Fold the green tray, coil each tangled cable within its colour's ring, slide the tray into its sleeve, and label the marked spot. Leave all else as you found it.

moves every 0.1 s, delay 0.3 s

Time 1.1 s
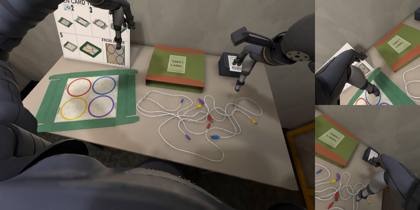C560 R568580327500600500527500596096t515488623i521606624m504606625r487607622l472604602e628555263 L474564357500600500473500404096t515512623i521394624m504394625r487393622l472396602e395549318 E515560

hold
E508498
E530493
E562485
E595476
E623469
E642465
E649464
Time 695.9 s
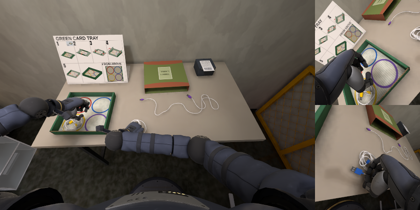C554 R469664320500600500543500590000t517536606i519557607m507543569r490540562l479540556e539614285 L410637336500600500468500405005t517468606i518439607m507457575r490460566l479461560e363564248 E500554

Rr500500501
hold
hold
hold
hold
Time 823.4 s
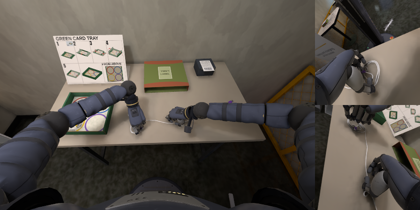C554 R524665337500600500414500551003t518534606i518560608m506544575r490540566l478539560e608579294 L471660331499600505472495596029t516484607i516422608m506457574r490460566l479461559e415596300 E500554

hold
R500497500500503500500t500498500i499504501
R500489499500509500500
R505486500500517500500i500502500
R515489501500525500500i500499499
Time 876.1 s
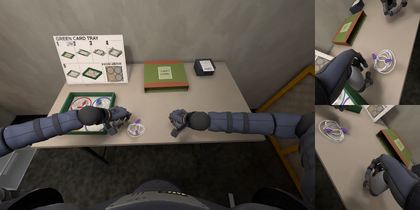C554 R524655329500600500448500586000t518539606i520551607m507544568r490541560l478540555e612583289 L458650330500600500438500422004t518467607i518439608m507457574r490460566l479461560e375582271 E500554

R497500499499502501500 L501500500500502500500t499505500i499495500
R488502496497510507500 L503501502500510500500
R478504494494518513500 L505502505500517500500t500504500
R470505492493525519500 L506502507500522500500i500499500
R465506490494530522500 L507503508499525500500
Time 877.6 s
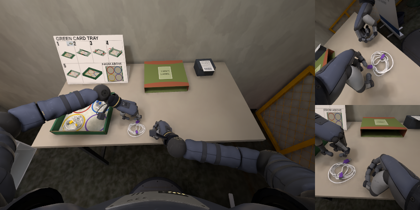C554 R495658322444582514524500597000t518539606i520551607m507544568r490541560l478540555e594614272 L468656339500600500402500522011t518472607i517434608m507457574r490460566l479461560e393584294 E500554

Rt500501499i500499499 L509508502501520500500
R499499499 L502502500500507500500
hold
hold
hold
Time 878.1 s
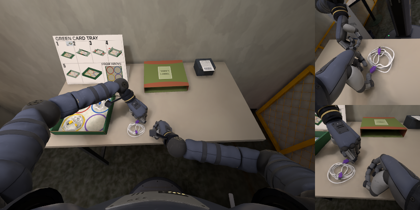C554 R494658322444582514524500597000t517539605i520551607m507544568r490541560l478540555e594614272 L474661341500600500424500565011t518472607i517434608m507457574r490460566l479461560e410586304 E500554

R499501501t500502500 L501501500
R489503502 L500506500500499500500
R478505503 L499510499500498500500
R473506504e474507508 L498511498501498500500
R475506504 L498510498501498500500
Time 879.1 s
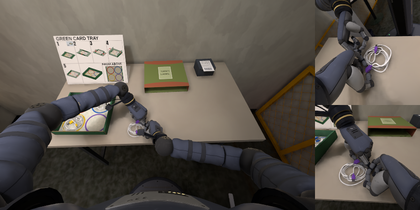C554 R483661324444582514524500597000t517540606i520551607m507544568r490541560l478540555e583618275 L474666340500600500422500563011t518472607i518434607m507457574r490460566l479461560e411589303 E500554

Lt500495500i500504501
Li500505500
Lt500497500i501505500
Li501505500
Lt500502499i500501499
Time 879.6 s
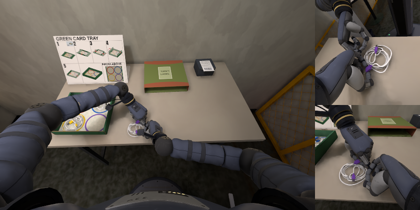C554 R483661324444582514524500597000t517540606i519551607m507544568r490541560l478540555e583618275 L474666340501600500422500563006t518468607i518437608m507457574r490460566l479461560e411589303 E500554

Lt500499498i500504498m500500498r500500498l500500499
Lt500497498m500500497r500500497l501500497
Lm500500497
Lm500500497r500500497l501499497
Li500504499m500500497r500500497
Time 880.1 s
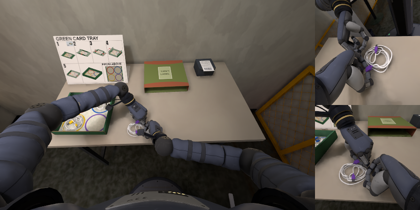C554 R483661324444582514524500597000t517540606i519551607m507544568r490541560l478540555e583618275 L474666340500600500422500563005t518468606i518440607m507457573r490460565l478461559e411589303 E500554

Lm500500497l500500498
Lm500500497r500500497l500500498
R499501500
R498503500 L499499500500502500500t500497499m500499498r500499498l500499498
R497506500 L499496500500505500500
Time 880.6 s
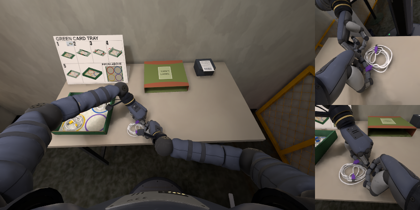C554 R483661324444582514524500597000t517540606i519551607m507544568r490541560l478540555e583618275 L474666340500600500422500563004t518467606i518440607m507457567r490460561l479460555e411589303 E500554

R497508501 L500494500500506500500
R497508501 L501494499500505501500i501504499m500500499r499499499
R498504500 L501497499500503500500
L500499500500502500500
L499500500
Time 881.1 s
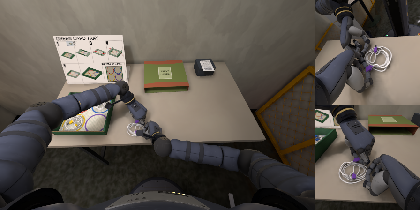C554 R482664324444582514524500597000t517540606i519551607m507544568r490541560l478540555e581619274 L474664340500600500427500568004t517467606i518440607m507456565r490459559l479459553e412588304 E500554

hold
hold
hold
R501500500 L501497499500514500500
R502500501 L502495499500528500500
R503500501 L503494499500535500500
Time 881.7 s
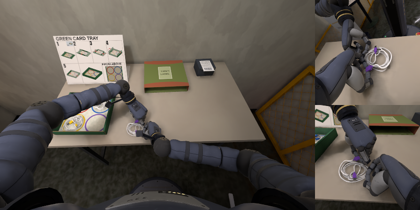C554 R481664324444582514524500597000t517540606i519551607m507544568r490541560l478540555e581619274 L474664340500600500428500569004t517467606i519440608m507456565r490458558l479459553e412588304 E500554

R503500502 L502495498500536500500e529491516
R502500501 L502497497500537501500
R502500501 L501497496500537501500
R502500501t500501499 L501498494500536500500
R502500501 L500499494500535500500
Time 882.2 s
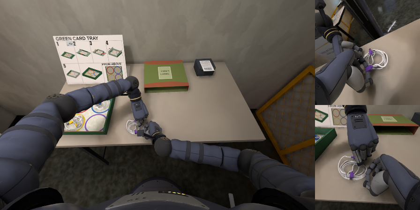C554 R482664325444582514524500597000t517540606i519551607m507544568r490541560l478540555e582619274 L475661339500600500480500598004t517467606i519440608m507456565r490458558l479459553e425584310 E500554

R502500501 L500500493500536501500
R502499501 L501500493500536501500e512492505
R502499501 L501501492500535500500e509492505
R502500501 L501501492499533500500e506494503
L501501494499521500500e504497502
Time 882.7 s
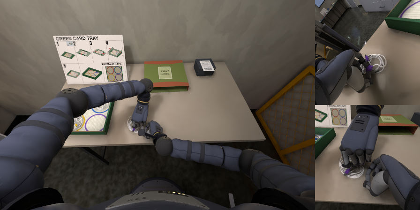C554 R484665325444582514524500597000t517539606i519551607m507544568r490541560l478540555e583619274 L475661336500600500539500592004t517467606i519440608m507456565r490458558l479459553e432583313 E500554

R501500500
hold
hold
L499503499500501500500
L498507498500503500500
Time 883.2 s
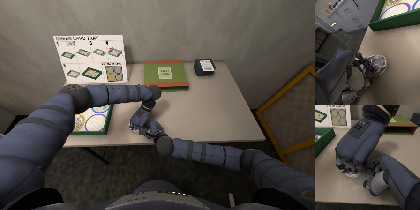C554 R484664326444582514524500597000t517539606i519551607m507544568r490541560l478540555e583618274 L475661333500600499571500571004t517467606i519440608m507456565r490458558l479459553e435580314 E500554

L498506498500503500500
hold
L500500500
hold
hold
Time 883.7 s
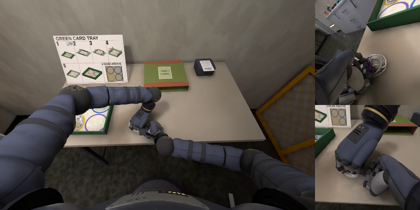C554 R484664326444582514524500597000t517539606i519551607m507544568r490541560l478540555e583618274 L475663333500600499573500569004t517467606i519440608m507456565r490458558l479459553e435581314 E500554

Lt500498499i500502499
Lt500499500i500501500
Lt500501500i500499500
Lt500503500i500497500
Lt500504500i500496500
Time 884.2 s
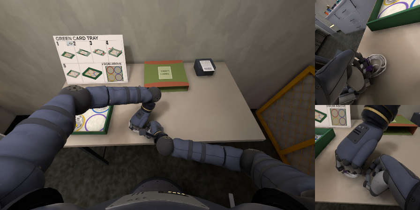C554 R484664326444582514524500597000t517539606i519551607m507544568r490541560l478540555e583618274 L475663333500600499573500569004t517467606i518440608m507456565r490458558l479459553e435581314 E500554

Lt500506501i500494500m500500502r500501502l500501501
Lt500503500i499494500m500501505r500500503
Lm500500506r500500504l501502503
Li499499500m499500506r500500504l501501505
Lm499500504r500500502
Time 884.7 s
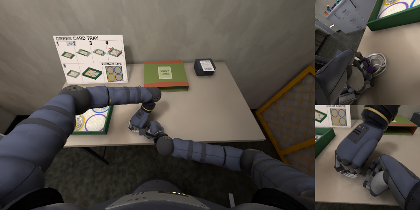C554 R484664326444582514524500597000t517539606i519551607m507544568r490541560l478540555e583618274 L475663333500600499573500569013t517474607i518433608m507456567r490459560l478460553e435581314 E500554

Li500501500m500500503r500500502
Lr500500502l500500502
Lm500500501
Lr500501501
R503497499500499499500r500500501 Lr500501501
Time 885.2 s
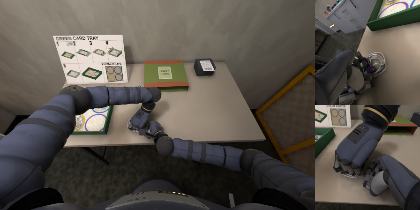C554 R484664326444582514524500597000t517539606i519551607m507544568r490541560l478540555e583618274 L475663333500600499573500569013t517473607i517433608m506456574r490459564l479461559e435581314 E500554

R508490497499498498500t501499500i500503500m500500502r500500502l500500502
R519484496499495495500t500496501i499507501l501499504e520485510 L500494500500498500500
R532480497499490490500t500495501i498508501m500500502r500500502e532474515 L500482500500493500500
R543482500498483485500i499506501m500500502r500500502l501499503e540463518 L498476500501481500500
R549487505499477481500m500500502r500500502e543455519 L494481500500462500500
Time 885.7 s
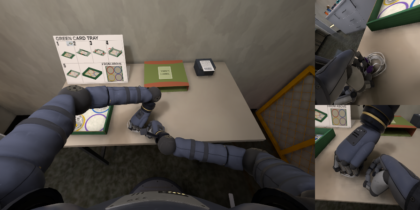C554 R487662325446583512522500598000t517539606i519553607m507544569r490541561l478540556e585617274 L475663333500600499573500569013t518473607i517433608m506457574r490460566l479461559e435581314 E500554

R551493509501472478500i500501500m499500502r500500502l500500501e540450519 L489489500500449500500
R550496513503468476500m499500502 L487494500500444500500
R547496515505468477500m500500502r500499501 L487495499500443500500
R541497514507472481500r500499501 L487497499499443500500e453504479
R530499511506479486500m500500501 L488498499500444499500e451501475
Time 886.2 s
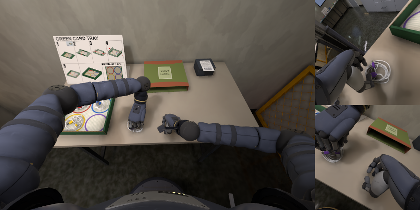C554 R512656326474596497483499599003t517534607i518560608m506544572r490541565l479539560e605598283 L472654333500600501521500598013t518473607i517433608m506457574r490460566l479461559e425579313 E500554

R515500505503489493500 L489498500500444499500e450500470
L489499500500444500500e452500466
L490500500500444500500e455498463
L491499500501445500500e460494464
L492499499501449500500e466490468
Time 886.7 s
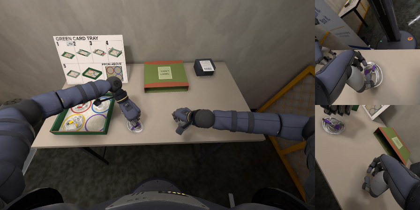C554 R529655331500600500448500585003t517534607i518560608m506543574r490540566l479539560e614581286 L465653333500600500426500567013t518473607i517433608m506457574r490460566l479461559e401581301 E500554

R500500500 L493500498501455499500
L495500499501462499500
L496500499500467500500
L496500499500470500500
L497500499500473499500
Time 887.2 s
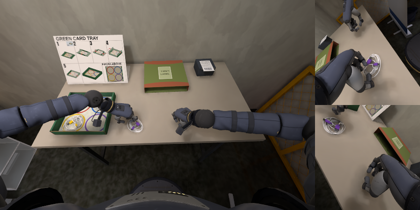C554 R528655331500600500448500586003t517534607i518560608m506543574r490540566l479539560e615581286 L461653333500600500402500482013t518473607i517433608m506457574r490460566l479461559e381578284 E500554

L497500500500477499500
L498500500500482500500
hold
hold
hold
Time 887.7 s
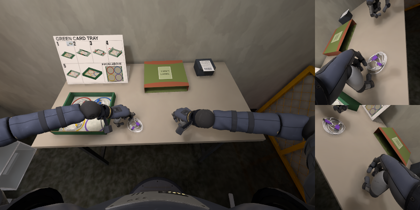C554 R528655331500600500448500586003t517534607i518560608m506543574r490540566l479539560e615581286 L459653333500600500423500436013t518473607i517433608m506457574r490460566l479461559e377579276 E500554

L501501502500508500500t500502500i500499500
L502501504500516500500
L503501507500521500500
L503501507500524500500
L503502508500526500500
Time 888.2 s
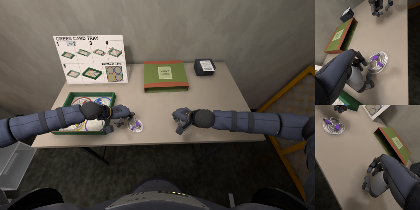C554 R528655331500600500448500586003t517534607i518560608m506543574r490540566l479539560e615581287 L459653333500600500420500440014t517474607i517432608m506457574r490460566l479461559e377579277 E500554

L503503507500528500500
L504504507500532500500
L505505508500537500500
L505508508500544500500
L505510508500548499500e540510533
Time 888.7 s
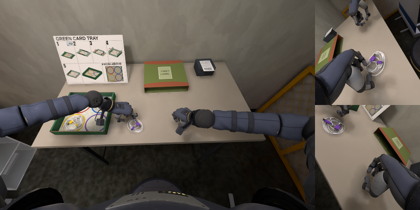C554 R528655331500600500448500586003t517534607i518560608m506543574r490540566l479539560e615581286 L461654338500600500401500489015t517475607i517432608m506457574r490460566l479461559e384578287 E500554

L505512506499545499500
L503512504499538499500
L501508501499523499500
hold
L499500500
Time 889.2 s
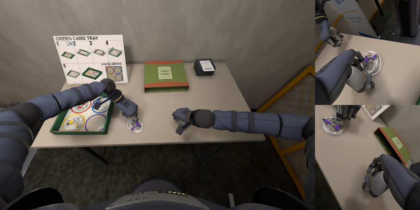C554 R528655331500600500448500586003t517534607i518560608m506543574r490540566l479539560e614581286 L463660341501600499422502562015t517475607i517432608m506457574r490460566l479461559e403583301 E500554

L499500500501500500500
hold
hold
L500508500
L499514500
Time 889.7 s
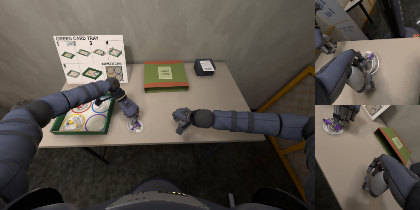C554 R528655331500600500448500586003t517534607i518560608m506543574r490540566l479539560e615581286 L464660341502600499427502568015t517475607i517432608m506457574r490460566l479461559e405584302 E500554

L499515500
L500512500
L500508500
Lt499500500i499499500
hold
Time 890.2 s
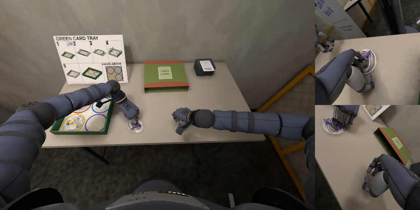C554 R528655331500600500448500586003t517534607i518560608m506543574r490540566l479539560e615581286 L463666341502600499426502568015t518475606i518432607m506457574r490460566l479461559e408587302 E500554

Lt499500501i499499501
hold
Lt500496501i500504501
hold
Lt500496501i500504501
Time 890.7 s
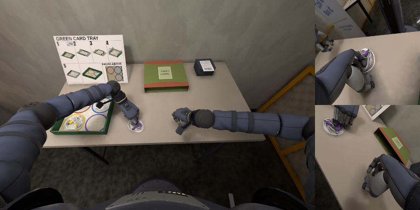C554 R528655332500600500448500586003t517534607i518560608m506543574r490540566l479539560e615581287 L463666342502600499426502568015t517474606i517432607m506457574r490460566l479461559e408587302 E500554

Lt500497501i500504501
Li500504501
Lt500498500i500505500
Lt500497500i500505500
Lt500497500
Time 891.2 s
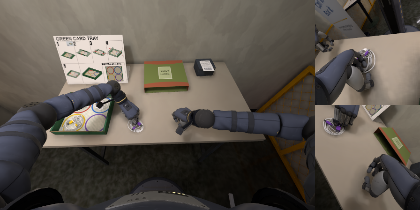C554 R528655332500600500448500586003t517534607i518560608m506543574r490540566l479539560e614581287 L463666342502600499426502568009t517471606i518437607m506457574r490460566l479461559e408587303 E500554

Lt500497501i500504501
Lt500497501i500504501
Lt500497501i500504501
Lt500497500i500504500
Lt500497500i500505500
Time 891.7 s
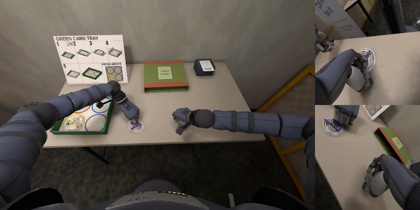C554 R528655332500600500448500586003t517534607i518560608m506543574r490540566l479539560e614581287 L464666342502600499426502568002t517467606i518442607m506457574r490460566l479461559e408587303 E500554

Lt500497500
Lt500497500i500504500
L498505500500500501500t500496500i500505500
hold
Lt500500499i500501499
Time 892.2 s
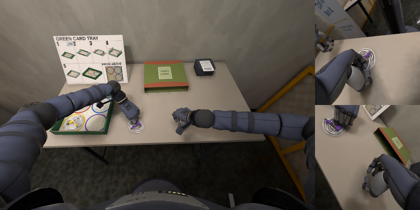C554 R528655332500600500448500586003t517534607i518560608m506543574r490540566l479539560e614581287 L464666342502600499426502568000t517464606i519445608m506457574r490460566l479461559e408587303 E500554

Lt501495497i501505497m500500499r500500499l500500499
L497505500t502492495i502508495m500500497r500500497l501500497
Lt502490495i502510495
Li501509496m500500497r500500497l501499497
Lt501491496m500500497r500500497l501500497
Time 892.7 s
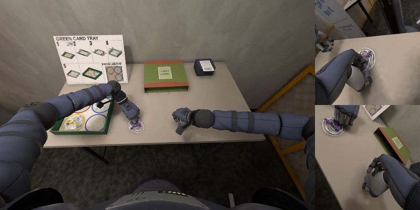C554 R528655331500600500448500586003t517534607i518560608m506543574r490540566l479539560e614581287 L464666341502600499426502568000t517462605i519446607m506457573r490460565l479461558e408587303 E500554

Lm500500497l500500498
Lm500500497r500500497l500500498
Lm500500497l500500498
Lm500500497r500499497l500499498
L499503500m500500497l500499498
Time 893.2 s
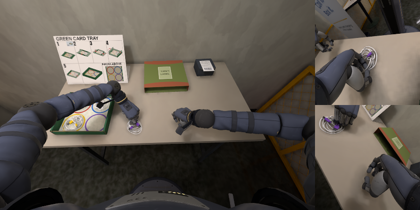C554 R528655332500600500448500586003t517534607i518560608m506543574r490540566l479539560e614581287 L463666341502600499426502568000t517462605i519446607m506457568r490460561l479461555e408587303 E500554

L500498499m500500497r500499498
L501490498m500499498r500499498l500499499
L504477496l500499499e489486501
L506466493i502509495m500499499r500499499
L506459492501500501500r499498499l500499500
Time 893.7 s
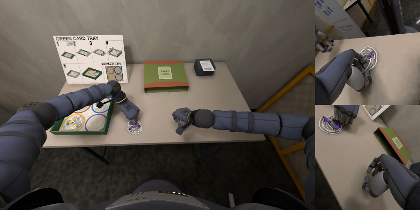C554 R528655331500600500448500586003t517534607i518560608m506543574r490540566l479539560e615581286 L464664341501600499426502568000t517462606i519447607m506456563r490459557l478460552e407586302 E500554

L505457493
L501457496
L496457498e487479499
L493461499
L493468499
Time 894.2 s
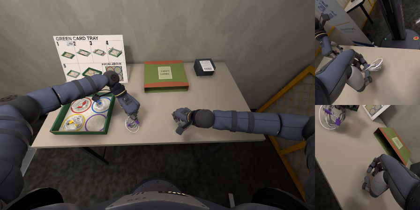C554 R528655331500600500448500586003t517534607i518560608m506543574r490540566l479539560e615581286 L466646338500600500426500568000t517462606i519447608m506455563r490457556l478458551e400578302 E500554

L495482499
L498493500
hold
hold
hold
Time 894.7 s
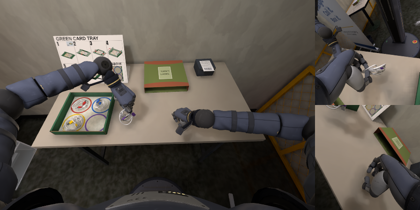C554 R528655331500600500448500586003t517534607i518560608m506543574r490540566l479539560e615581286 L463630337500600500426500568000t517462606i519447608m506455563r489457556l478458551e395570301 E500554

hold
hold
hold
hold
hold
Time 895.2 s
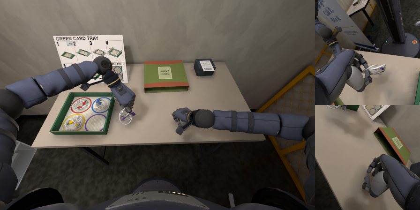C554 R528655331500600500448500586003t517534607i518560608m506543574r490540566l479539560e615581286 L463630337500600500426501568000t517462606i519447608m506455563r489457556l478458551e395570301 E500554

hold
hold
hold
L485500497
L468500495
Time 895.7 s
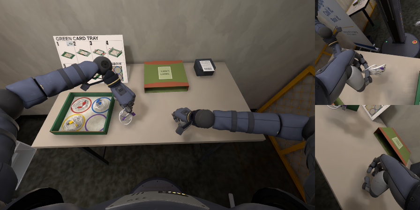C554 R528655331500600500448500586003t517534607i518560608m506543574r490540566l479539560e615581286 L463630337500600500426501568000t517462606i519447608m506455563r489457556l478458551e395570301 E500554

L453500493e474492479
L447500492
L445501491
L447502491
L452508493
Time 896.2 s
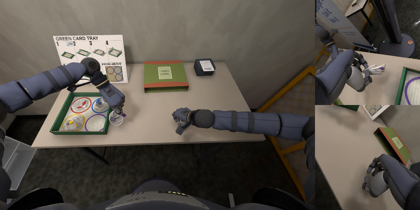C554 R528655331500600500448500586003t517534607i518560608m506543574r490540566l479539560e615581286 L449630335500600500426500568000t517462606i519447608m506455563r489457556l478458551e388568296 E500554

L460516495
L476527497e497504494
L491533499
L499528501
L500520502
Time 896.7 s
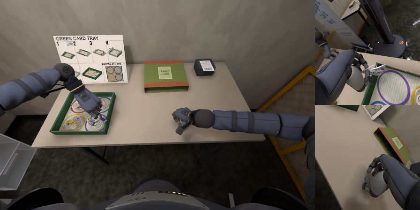C554 R528655331500600500448500586003t517534607i518560608m506543574r490540566l479539560e615581286 L424635332501600500426501568000t517462606i519447608m506455563r489457556l478458551e377567284 E500554

L498514503
L495513504
L492512507
L490511509
L489511511
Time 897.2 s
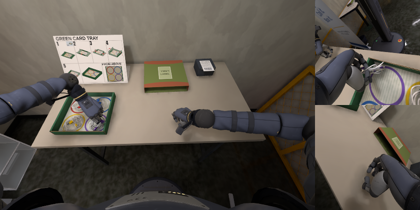C554 R528655331500600500448500586003t517534607i518560608m506543574r490540566l479539560e615581286 L422648333500600499426501568000t517462606i519447608m506455562r489457556l478458551e380572285 E500554

L488511511
L488511511
L489511510
L491510509
L491511508
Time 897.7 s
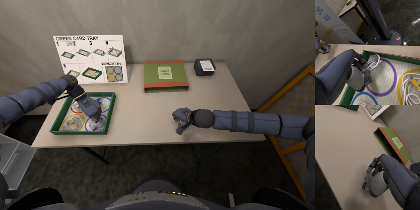C554 R528655331500600500448500586003t517534607i518560608m506543574r490540566l479539560e615581286 L415654338501600499426501568000t517462606i519447608m506455562r489457556l478458551e384575289 E500554

L491512508
L492513507
L493513506
L494512505
L497507503
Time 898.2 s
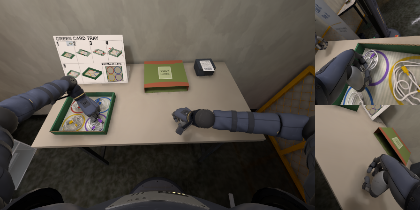C554 R528655331500600500448500586003t517534607i518560608m506543574r490540566l479539560e615581286 L411660343501600499426501568000t517462606i519447608m506455562r489457556l478458551e390579293 E500554

hold
L500500500
hold
hold
hold
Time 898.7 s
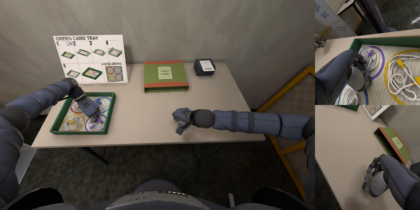C554 R528655331500600500448500586003t517534607i518560608m506543574r490540566l479539560e615581286 L409664344500600499426501568000t517462606i519447608m506455562r489457556l478458551e393581295 E500554

hold
L498500501
L497501503
L497501504
L497501503
